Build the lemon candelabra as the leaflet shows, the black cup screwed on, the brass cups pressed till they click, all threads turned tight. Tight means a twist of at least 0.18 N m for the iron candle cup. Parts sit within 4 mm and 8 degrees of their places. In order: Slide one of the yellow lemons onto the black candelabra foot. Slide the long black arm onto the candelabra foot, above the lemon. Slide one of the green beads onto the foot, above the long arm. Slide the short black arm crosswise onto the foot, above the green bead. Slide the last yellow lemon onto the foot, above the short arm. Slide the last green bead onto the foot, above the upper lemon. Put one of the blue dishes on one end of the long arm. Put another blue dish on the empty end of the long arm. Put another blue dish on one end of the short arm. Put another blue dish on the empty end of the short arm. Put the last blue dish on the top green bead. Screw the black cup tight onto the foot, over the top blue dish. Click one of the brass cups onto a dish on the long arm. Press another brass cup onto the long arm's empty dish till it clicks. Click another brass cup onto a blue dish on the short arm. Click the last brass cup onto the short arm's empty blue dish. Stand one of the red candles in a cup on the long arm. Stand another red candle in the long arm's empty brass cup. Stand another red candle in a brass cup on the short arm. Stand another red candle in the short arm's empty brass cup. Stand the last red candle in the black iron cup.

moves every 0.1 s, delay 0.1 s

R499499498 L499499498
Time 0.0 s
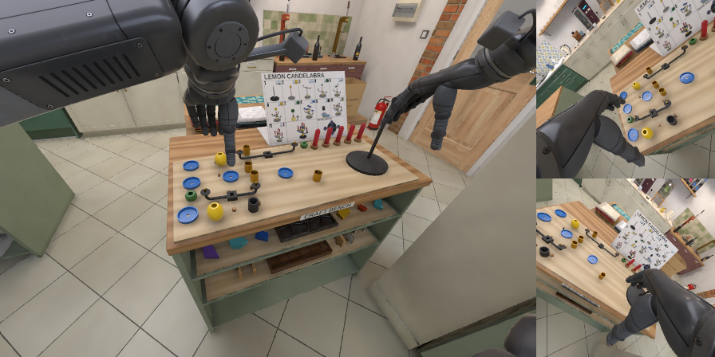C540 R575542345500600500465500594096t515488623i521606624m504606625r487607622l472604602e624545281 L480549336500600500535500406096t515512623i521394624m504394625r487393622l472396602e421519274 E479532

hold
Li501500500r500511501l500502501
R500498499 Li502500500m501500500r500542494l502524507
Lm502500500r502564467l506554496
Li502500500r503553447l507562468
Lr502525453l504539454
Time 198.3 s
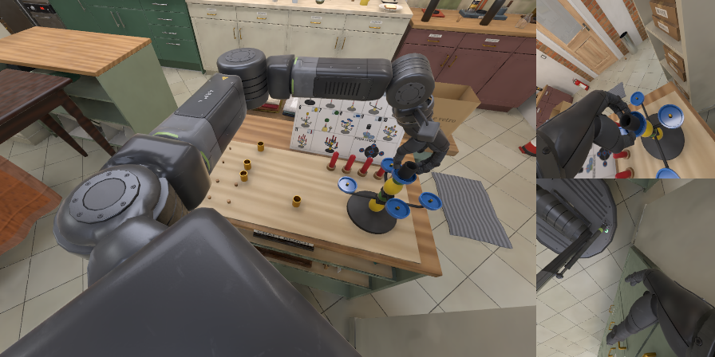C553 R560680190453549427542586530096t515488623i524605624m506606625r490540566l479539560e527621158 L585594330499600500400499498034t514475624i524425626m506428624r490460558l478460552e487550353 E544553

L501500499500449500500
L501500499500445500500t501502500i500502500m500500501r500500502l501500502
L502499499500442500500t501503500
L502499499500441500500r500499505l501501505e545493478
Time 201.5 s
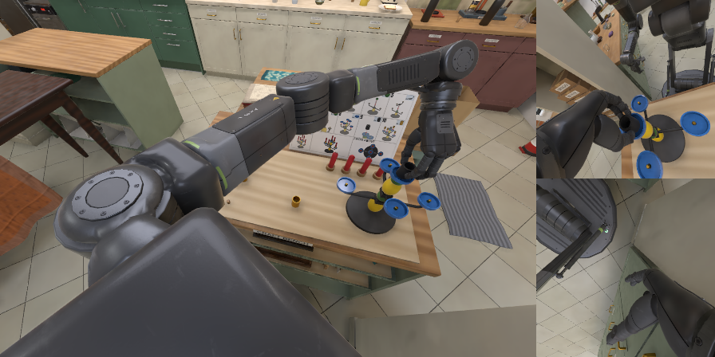C553 R560680190453549427542586530096t515488623i524605624m506606625r490540566l479539560e526621159 L586595331499600501495499600027t514473624i524429625m506431625r490457556l478458551e515555337 E544553

L496500502500446500500t500503500i500497500m500498499
L497499501500443499500
L499499500499444499500
L500499499499447499500m500503499e461490517
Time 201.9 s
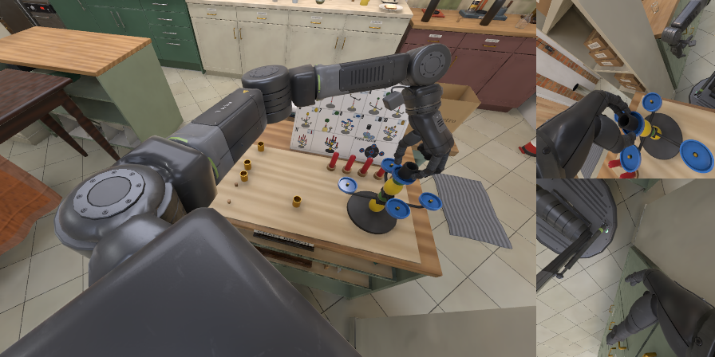C553 R560680190453549427542586530096t515488623i524605624m506606625r490540566l479539560e527621158 L586595330498600501426498567035t514476624i524426625m506426625r490457556l478458551e495557350 E544553

L501499499499450499500m500504499
L500499499500452499500
L499499499500453499500e491490503
L500499499500452499500i500501500
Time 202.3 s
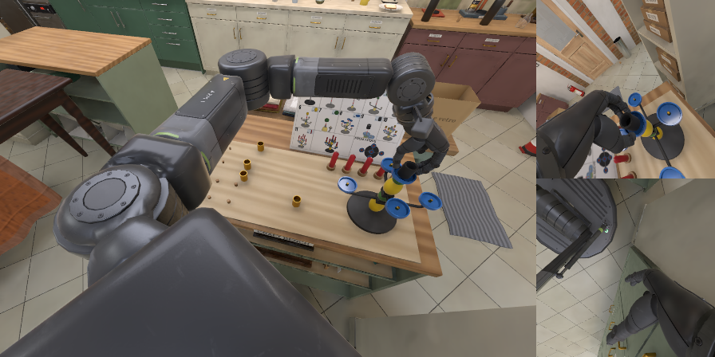C553 R560680190453549427542586530096t515488623i524605624m506606625r490540566l479539560e527621158 L585594330498600500400498506033t514476624i524426625m506430624r490457556l478458551e487551353 E544553

L501499499500451499500
L501499499500447499500i500502500
L501499499500443500500t500502500m500499501r500502503l501502502
L502499499500441500500t501502500m500498501l501502503
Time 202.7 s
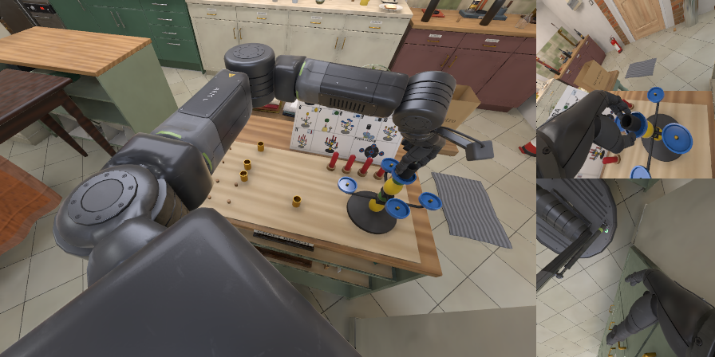C553 R560680190453549427542586530096t515488623i524605624m506606625r490540566l479539560e527621158 L585594330500600499421499439032t514476624i524427625m506430624r490457556l478459551e494548350 E544553

L502499500500441500500t501499500i500503500m501501501r500502510l501502508e546494476
L501500500500441501500t501496500i500505500m501504500r500501508e547492472
L500500499500449501500i500505500e541481471
L500500499500486501500t501500500i500501500m499500500e511477490
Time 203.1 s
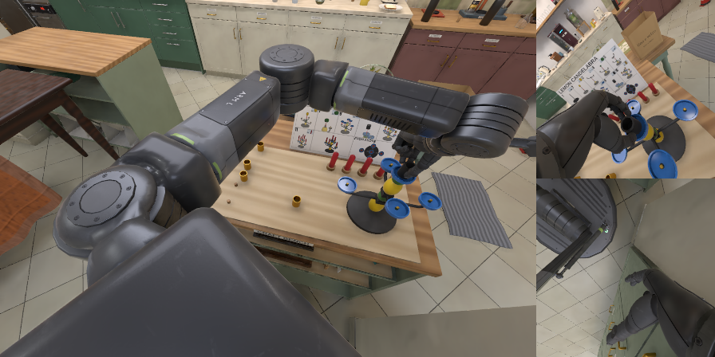C553 R560680190453549427542586530096t515488623i524605624m506606625r490540566l479539560e527621158 L586594330501600499486499401029t514476624i524432625m507432625r490460566l479461559e511545341 E544553

L499498501500527501500t501493498i499503499m500502499r500500499l500500499
L497500503500552501500t502483495i499507497m500507497r500500497l500500498
L497499502500558500500t502473491i498512496m500512495l500500497
L498499502500559500500t502472491i498514496m499511496r500500497
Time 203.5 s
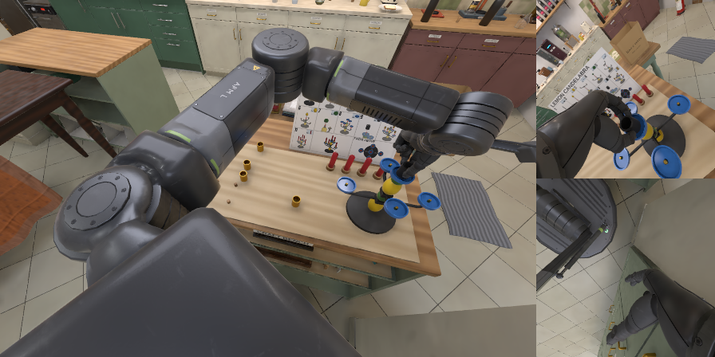C553 R560680190453549427542586530096t515488623i524605624m506606625r490540566l479539560e527621158 L586595330500600499439499421024t517472623i524432625m507434624r490460564l479461557e500542347 E544553

L499499502500559500500t501472490i498516496m499512496r500500497l501499498
L499499502500555500500i498517495l501499498
L499499502499551499500t500476491r500500497l501499498
L499499501499548500500t500479493i499514496m500511496l500500498
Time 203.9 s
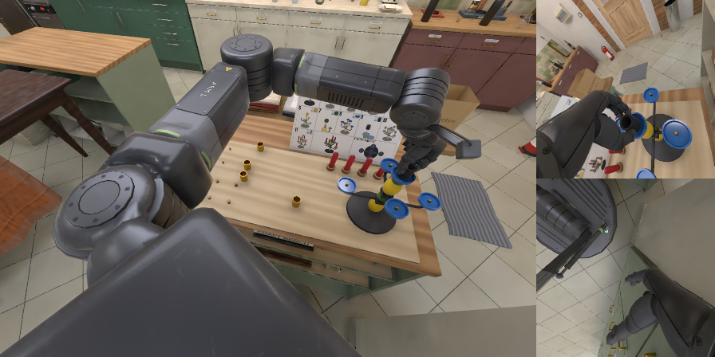C553 R560680190453549427542586530096t515488623i524605624m506606625r490540566l479539560e527621158 L586595330499600500401499484023t517471623i523431625m506434624r490460561l479460555e487547353 E544553

L499499501499546500500t499483495i499512497m500509497r500499497l500500498
L498499501499546500500t499486496i499511497m500508497l500500498
L498499501499548500500t498488497i499510498m500507498r500499498l500499498
L498499501499550500500t498490497i499509498r500499498e527523489
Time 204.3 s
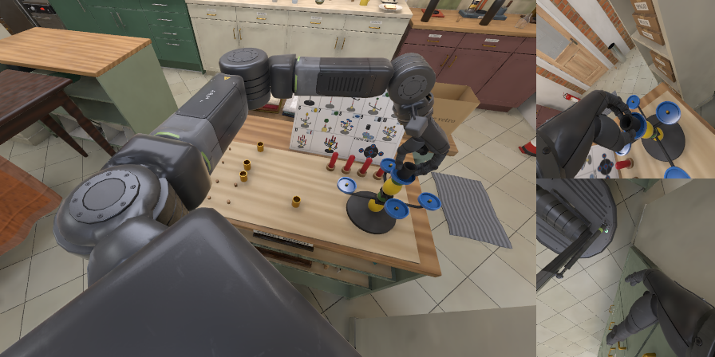C553 R560680190453549427542586530096t515488623i524605624m506606625r490540566l479539560e526621158 L586595330499600501411498546024t516471624i524430625m506433625r490459558l479460552e489553352 E544553

L498499501499553500500i499511497l500499499
L498500502499557500500t499491497m500507497
L498499501499558500500t500496499i499505499m500504499
L498499502499556500500t501500500i500499500m500501500r500500501
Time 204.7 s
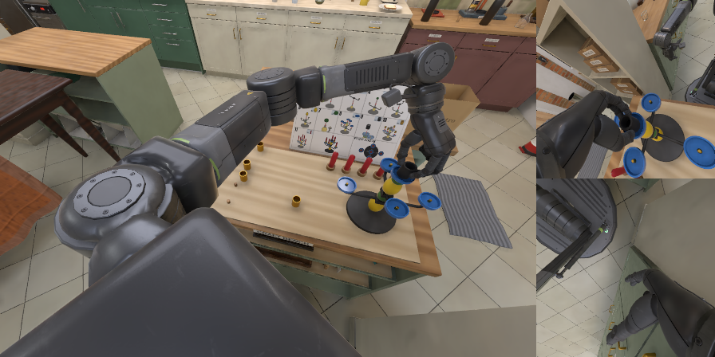C553 R560680190453549427542586530096t515488623i524605624m506606625r490540566l479539560e526621158 L586595330500600501466499594024t514471623i524431625m506432625r490458556l478459551e506557344 E544553

L497499502499546500500t501501500i500498500m500499500
L497499501500526501500t501502500i500498500m500499500
Lt501503500i500498500m500499499
Lt500504500i500497500m500498499
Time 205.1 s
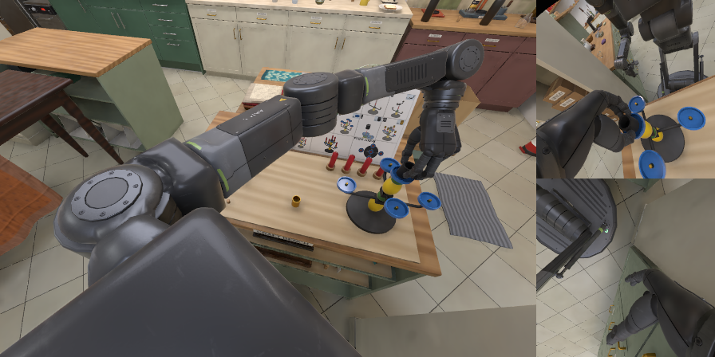C553 R560680190453549427542586530096t515488623i524605624m506606625r490540566l479539560e526621158 L586594331500600501506499600029t515473624i524429625m506429626r491458557l478459551e518554334 E544553

L498499501500500500500i500499500
L499499500500499500500
L500500500500484500500e482501516
L500500500500464500500m501501500
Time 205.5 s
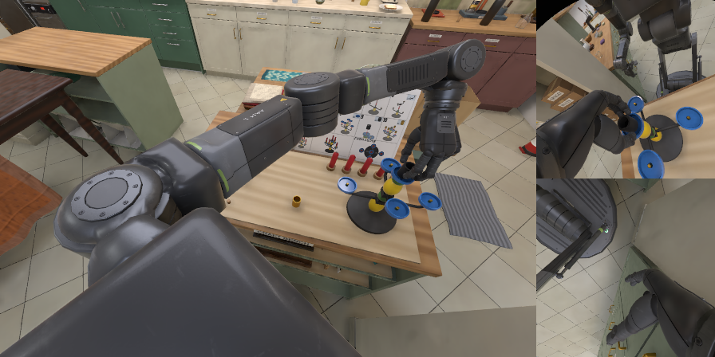C553 R560680190453549427542586530096t515488623i524605624m506606625r490540566l479539560e526621158 L586595331499600501499499600034t515476624i524427625m506427625r491458557l478459551e517553336 E544553

L498500501500450500500t500501500r500501502l500501502
L497499500499443499500t500502500l500502502
L498498500499443498500m500501500e448504528
L499498499499445498500r500500501l500500501
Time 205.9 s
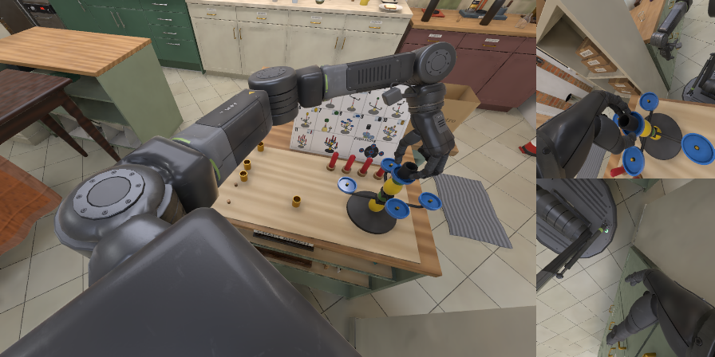C553 R560680190453549427542586530096t515488623i524605624m506606625r490540566l479539560e527621158 L586595330498600501441498581035t515477624i524427625m506426625r491459559l478460553e502556346 E544553

L500499499499448499500m499502500
L500500499499450499500m499502500e475482510
L500499499500452499500i499502500m500501500e487484505
L500499499500452499500
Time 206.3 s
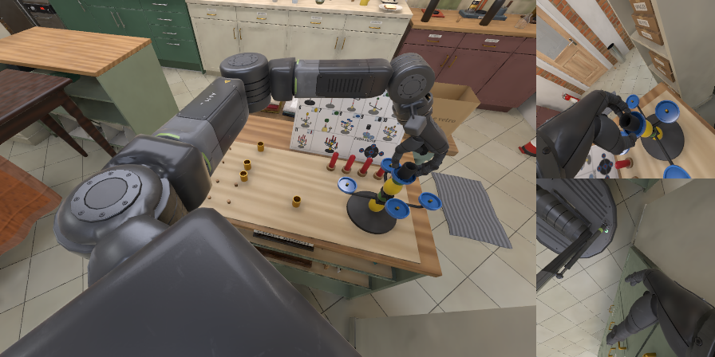C553 R560680190453549427542586530096t515488623i524605624m506606625r490540566l479539560e527621158 L585594330499600500403499523035t515478624i524427625m506428625r491459560l478460554e488553353 E544553

L500498499499452499500
L501500500499449500500i500501500
L501500500500445500500
L501499500501442500500
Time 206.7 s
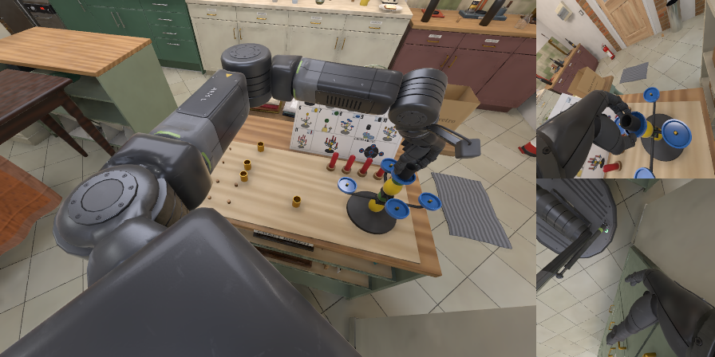C553 R560680190453549427542586530096t515488623i524605624m506606625r490540566l479539560e527621158 L585595330499600499410499457035t515478624i524427626m506428625r491459560l478460554e489549352 E544553

L501499499501442500500r500500502l501500501e542493480
L501499499500441500500t500497501i500506500m500505500r499501506l501501506
Re500501501 L501500499500440501500e547490469
L501499499500461501500i500506500m500505500e530477477
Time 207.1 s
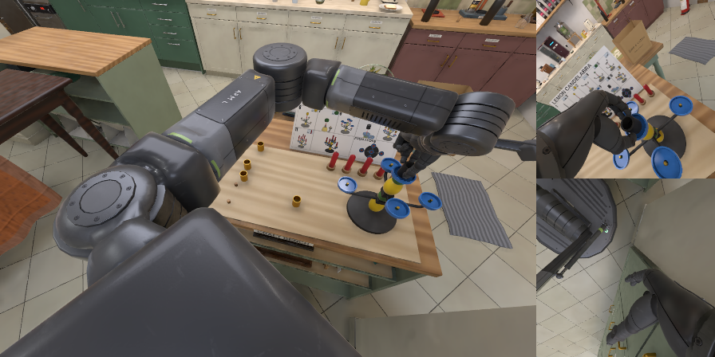C553 R560680190453549427542586530096t515488623i524605624m506606625r490540566l479539560e527621158 L586595330501600499477499403029t515476624i524432626m506432625r490460565l479461558e509546342 E544553

L500499501500503501500t501500500i500501500m500501500
L499499502500540501500t501492498i499505499m500503499r500500499l500500499
L497500502500556501500t501485496i499508498m500506498r500500497l500500497
L497499501500559500500t500483495i499508497m500507497
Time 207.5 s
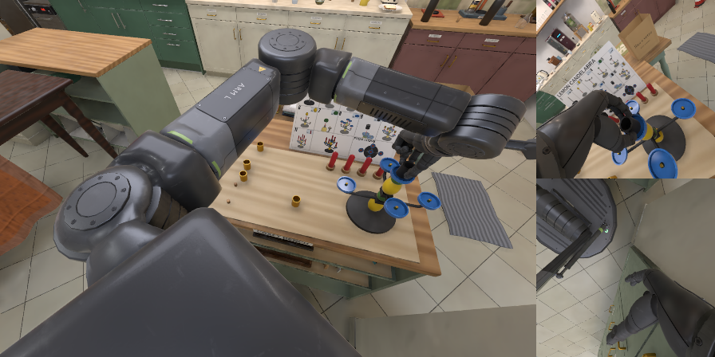C553 R560680190453549427542586530096t515488623i524605624m506606625r490540566l479539560e526621159 L586595330500600500448500415025t516474624i524433626m506435625r490460565l479461558e502542346 E544553

L498499501499559500500t500483496i499510497r500500497l501500497e457506521
L499499501499557500500t499483495i498513496m500508497r500500497l501499498
L499499501499553499500t499484496l501499498
L498499501499550499500t499485496r500500497l500500498
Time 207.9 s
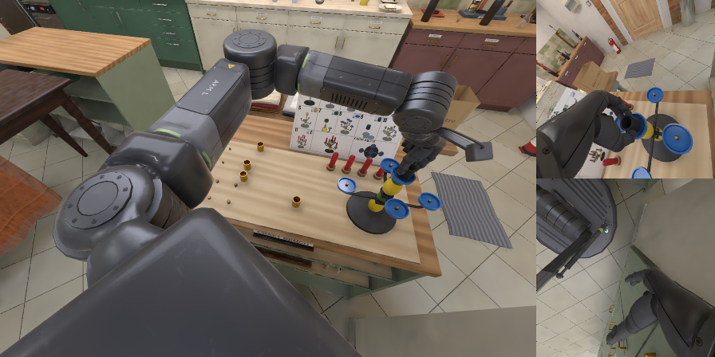C553 R560680190453549427542586530096t515488623i524605624m506606625r490540566l479539560e526621158 L586595330499600500403499475024t516472624i524432625m507434625r490460561l479460555e488545352 E544553

L498499501499547499500t499486496i498513497l500500498
L498499501500546500500t499487496i498511497r500499497l500500498
L498499501500547500500t499489497m499508497l500499498
L498499501499549500500t499490498i499511498r500499498l500499498e521524492
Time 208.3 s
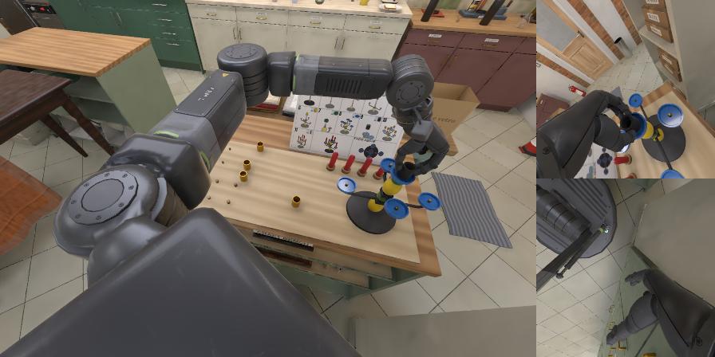C553 R560680190453549427542586530096t515488623i524605624m506606625r490540566l479539560e526621158 L586595330499600501407499537024t516472624i524432626m506434625r490459558l479460553e488551353 E544553

L497499501499551500500m500507498r500499498
L497499502499554500500i499512497l500499499
L497499502500557500500t500493498i499509498m500506498
L497499502499557501500t501498499i499503499m499503499r500500501
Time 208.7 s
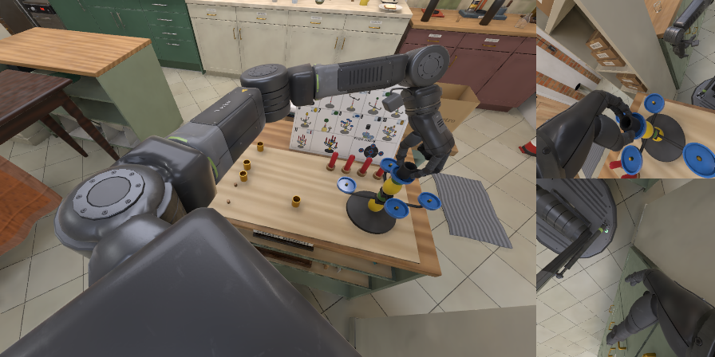C553 R560680190453549427542586530096t515488623i524605624m506606625r490540566l479539560e526621158 L586595330500600501455499589024t514472624i525432626m506432626r490459556l478458551e503556346 E544553

L497499502499553501500t501501500i500499500m499501500l500501501
L497499502499522501500t501502500i500499500m500500499
L497500502500482500500t501503500i500499500m500499499e480504515
L496500502500454500500t500503500i500498500m500498499
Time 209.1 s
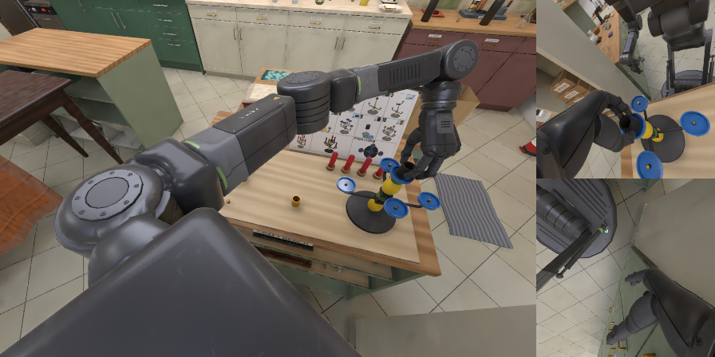C553 R560680190453549427542586530096t515488623i524605624m506606625r490540566l479539560e526621159 L586595331499600501484499599029t515474624i525429626m506430625r490459557l478459552e511555340 E544553

L496499502500444500500t500504500i499496499m500498499e445506534
L498499500499443500500e449500527
L500499499499445499500i499498499
L501499499499449499500
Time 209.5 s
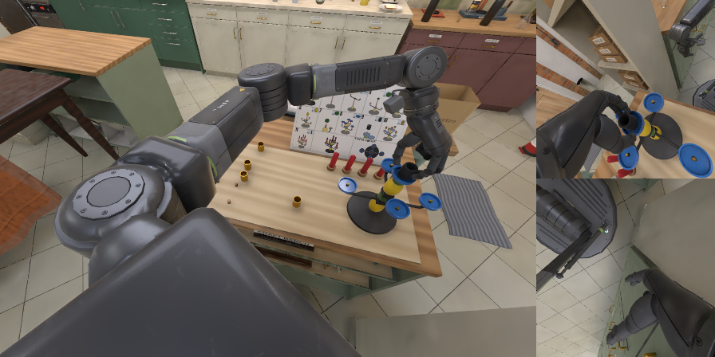C553 R560680190453549427542586530096t515488623i524605624m506606625r490540566l479539560e527621158 L585595331498600501421498561037t514477624i524425625m506426625r490459557l478459552e493555351 E544553

L501499499499451499500m500503500
L500499498499454499500i500501500m500501500
L500499498500455499500r500500502l501500502
L500499499500453499500t500501500i500502500r500500504
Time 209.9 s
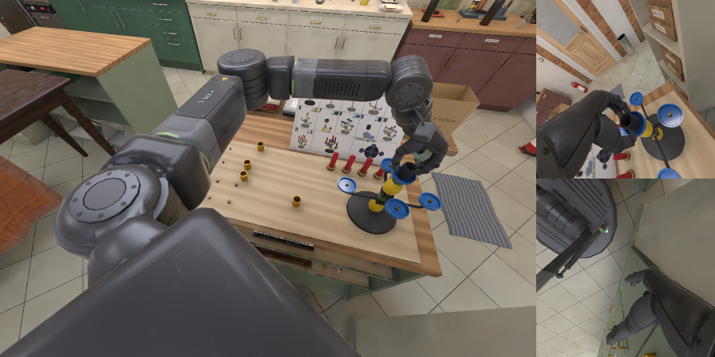C553 R560680190453549427542586530096t515488623i524605624m506606625r490540566l479539560e527621158 L585595330499600500400499509036t514477624i524425625m506428625r490459558l478459552e487552353 E544553

L501499499500452500500r500501503l501501505
L501499500500447500500r500500502
L502499500500444500500i500501500r500500502l500501504
L502499499500441500500r500500502l500500502
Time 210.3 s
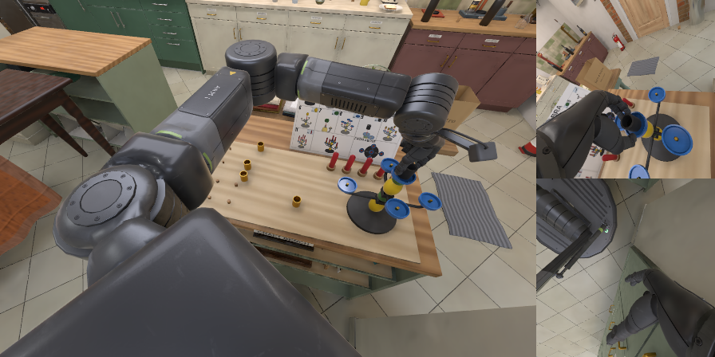C553 R560680190453549427542586530096t515488623i524605624m506606625r490540566l479539560e527621158 L585595330500600499417499444036t514478624i524427625m506428625r490459561l479460557e492547352 E544553

L501500499500441500500t501497500i500503500m501503500r500501504l500500502e547497475
L501500499500441501500t501496500i500505500e547492470
L500500500500448501500m501504500r500500503e540484471
L500499500500467501500t500500501i500505500m500504500
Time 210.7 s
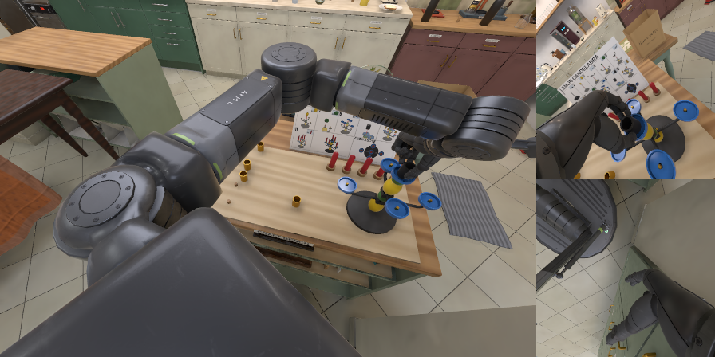C553 R560680190453549427542586530096t515488623i524605624m506606625r490540566l479539560e527621158 L586595330501600499482499402031t515476624i524430625m506431625r490460565l478461559e508546343 E544553

Lt500499500i499500500m500499500
Lt501489498i499504499m499503499r500500499l500500499
L498500501500500501500t502478493i499509497m499508497r500500497l500500497
Lt502479494l501500497
